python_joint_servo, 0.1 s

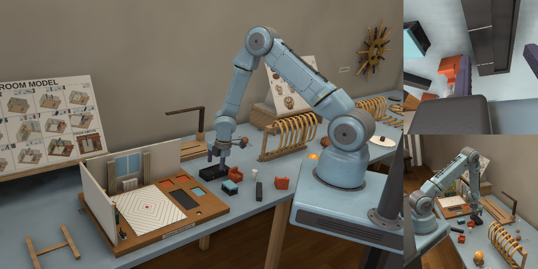R joints 19 53 8 117 -37 13 -42, 489 -98 36, 0 0 -100, 85 -53 0, 65. Torso joints 587. Base. Camera 176 1079 702, 30 -87 -40, -93 -35 7
arm.servo_j([0.339, 0.929, 0.144, 2.050, -0.650, 0.230, -0.741])
arm.gripper.move(0.065)
torso.move(0.587)
base.move(0.000, 0.000, 0.000)

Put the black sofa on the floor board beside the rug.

arm.servo_j([0.332, 0.940, 0.138, 2.044, -0.649, 0.221, -0.735])
